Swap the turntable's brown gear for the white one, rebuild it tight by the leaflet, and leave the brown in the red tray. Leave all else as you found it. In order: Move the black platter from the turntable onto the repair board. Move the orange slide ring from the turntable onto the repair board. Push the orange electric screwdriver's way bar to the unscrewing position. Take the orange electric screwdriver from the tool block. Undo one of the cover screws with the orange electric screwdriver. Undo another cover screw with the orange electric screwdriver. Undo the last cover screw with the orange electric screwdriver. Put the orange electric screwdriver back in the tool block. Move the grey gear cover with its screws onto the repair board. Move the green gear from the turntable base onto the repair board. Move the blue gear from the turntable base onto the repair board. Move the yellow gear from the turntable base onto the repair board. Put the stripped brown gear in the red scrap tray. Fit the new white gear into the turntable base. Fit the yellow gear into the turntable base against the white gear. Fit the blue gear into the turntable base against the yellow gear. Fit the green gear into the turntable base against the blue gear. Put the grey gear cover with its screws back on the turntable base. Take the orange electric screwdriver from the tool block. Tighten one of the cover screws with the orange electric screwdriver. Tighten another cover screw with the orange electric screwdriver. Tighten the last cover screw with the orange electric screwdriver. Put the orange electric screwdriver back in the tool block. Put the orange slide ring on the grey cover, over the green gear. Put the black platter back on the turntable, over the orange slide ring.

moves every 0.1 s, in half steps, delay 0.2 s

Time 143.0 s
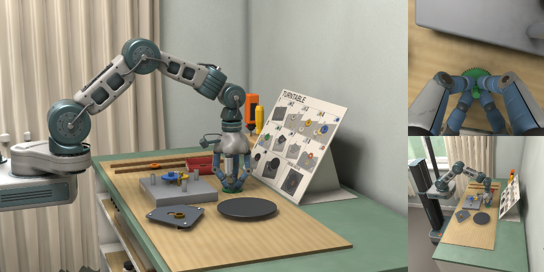C513 R520643712500600500525500597012t500485658i516500658m500516658r485500658e457546694

Rr510500495
hold
Rm500487494r510500495
hold
Rt500509496i487500494r511500495
R498490500i487500493m500486493r511500494e491502493
R494470499e485492492
R481458492r512500494
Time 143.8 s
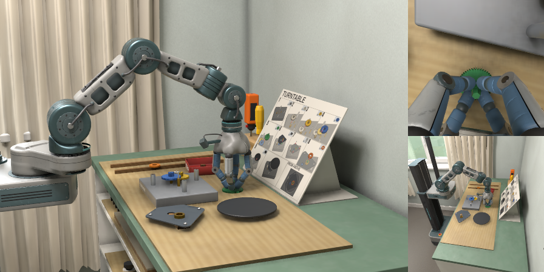C513 R520643712500600500525500597010t500486658i514500658m500515658r485500657e457546694

R461456488
R440456481
R422450475
R415450472
R409452470
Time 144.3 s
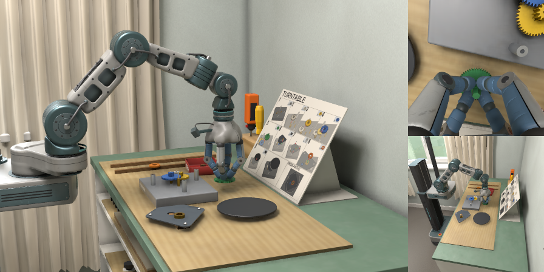C513 R510632709501600500525500597010t500486658i514500658m500515658r486500657e444536689

R411460472
R415470472
R428482478
R445492484
R465504490
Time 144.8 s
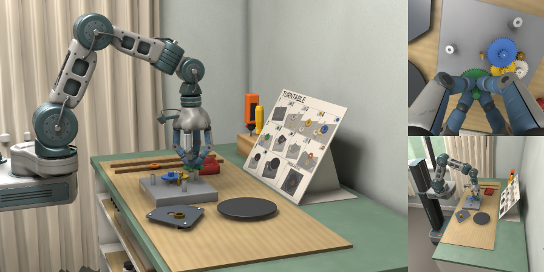C513 R487621702501600500525500597010t500486658i514500658m500515658r486500657e422526681

R483512494
R492512497
hold
R500502500
hold
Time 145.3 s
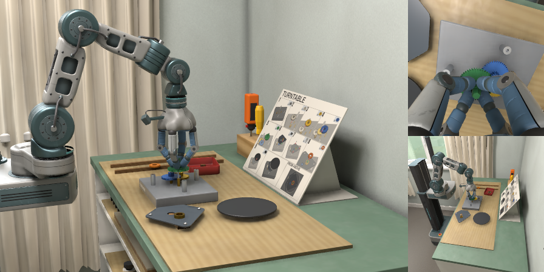C513 R480623700500600500525500597010t500486658i514500658m500515658r486500657e419525679

hold
hold
R500502500
R500506500
R500508500
R500508500
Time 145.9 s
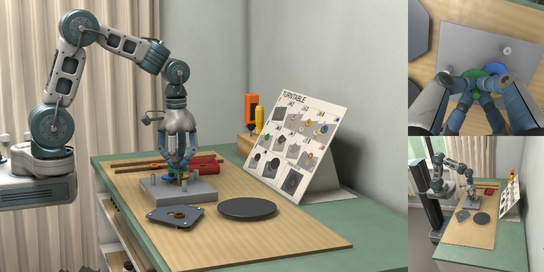C513 R480623700500600500525500597010t500486658i514500658m500515658r486500657e419525679

R500510500
R500510500
R500510500
R500510500
R500510500
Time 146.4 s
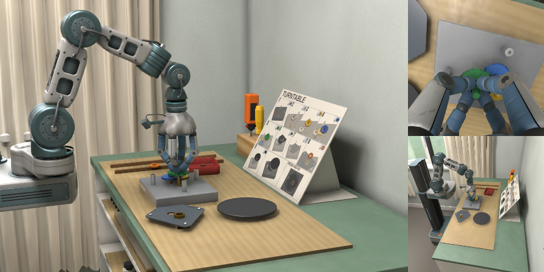C513 R481626700500600500525500597010t500486658i514500658m500515658r486500657e421526680

R500510500
R500510500
R500510500
hold
R500502500
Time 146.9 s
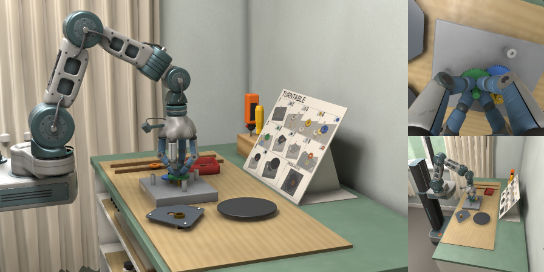C513 R481628700500600500525500597010t500486658i514500658m500515658r486500657e422526680

R500500500
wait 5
Rt500505498i493500497m500492496r506500497
Rt500501500i499500500m500499500r501500500
Rt500498500i502500500m500502500r498500500
Rt500496500i504500500m500504500r496500500
Rt500494499i505500499m500506499r494500499
Rr495500500
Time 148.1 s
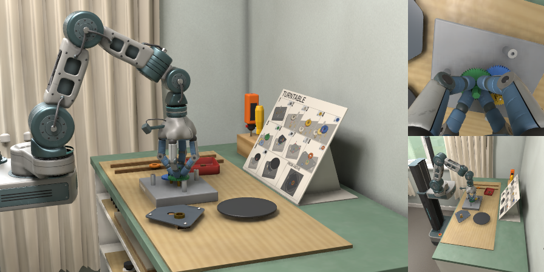C513 R481629700500600500525500597013t500484658i516500658m500516658r484500658e422526680

Rr498500500
Rt500499500i501500500m500501500
Rt500501500m500499500
Rt500501500
R500490500
R500470500
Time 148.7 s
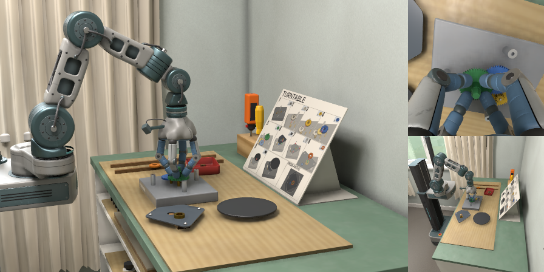C513 R481629700500600500525500597023t500479657i521500658m500521658r479500657e422526680

R500458500
R500460498
R500466496t500489500i511500500m500511500r489500500
R501472490500502500500t500477500i523500500m500523500r477500500
R500478482500504500500t500472500i531500500m500531500r468500500
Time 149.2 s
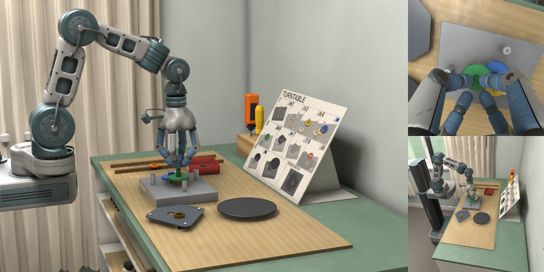C513 R481620699500600500525500597026t500477657i523500658m500522658r477500657e418525679

R501488476500504500500t500470501i537500500m500537500r463500500
R501494472500504500500t500463500i538500500m500539500r462500500
R499498472500504500500t500470499i532500499m500533499r468500499
R499500470500504500500t500479499m500520499r480500499
R501502470500504500500t500491499
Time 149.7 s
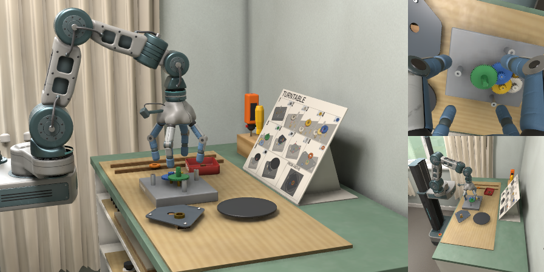C513 R480617693500600500528500596130t500426658i574500659m500574659r426500658e416524676

R501504472500504500500
R499506472500504500500
R499506472500504500500
R501506472500504500500
R501506472500504500500
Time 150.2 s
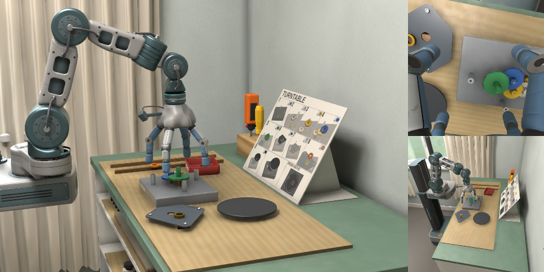C513 R480618685500600500532499595148t500417657i583500657m500583658r417500657e415524674

R499506470498504500500
R499506470
R499508472500504500500
R499508472500504500500
R499508472500504500500
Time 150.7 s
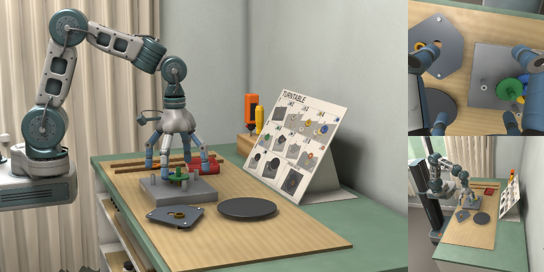C513 R480619678500600500535500594148t500417657i583500657m500583658r417500657e415525672

R501508472500504500500
R501508472500504500500
R501506472500504500500
R499508472500504500500
R499508472500504500500
